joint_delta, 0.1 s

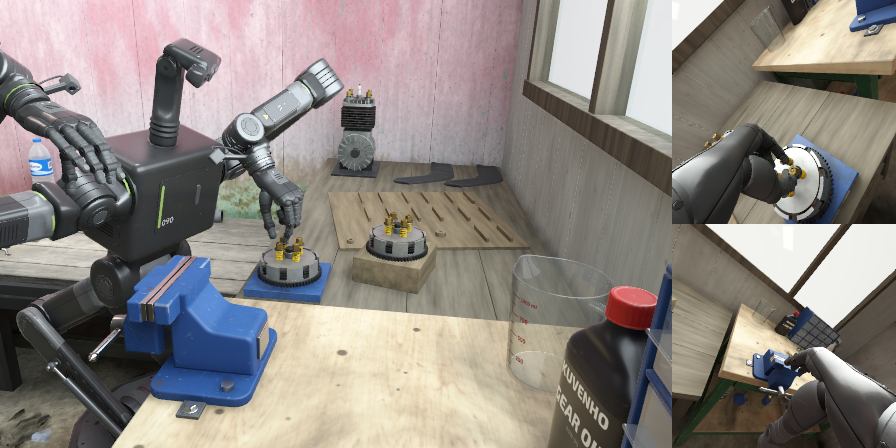R joints 163 90 -76 126 -81 103 -144, 329 -378 302, 34 0 -94, 94 1 34, 96, tips 15 -12 123, 21 106 124, 4 106 125, -13 107 122, -28 104 102. L joints 146 15 -102 119 88 -77 102, 426 -24 120, -1 0 -100, -100 4 1, 8, tips 15 -30 125, 15 -63 126, 7 -43 74, -10 -39 64, -22 -39 58. Torso joints 126. Base. Camera 1056 -906 541, -46 82 -34, 87 50 2

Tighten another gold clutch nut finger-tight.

R501499500500501500501500 L493481486507483491556500t500500500i500500500m500500500r500500502l500500502 B500500500
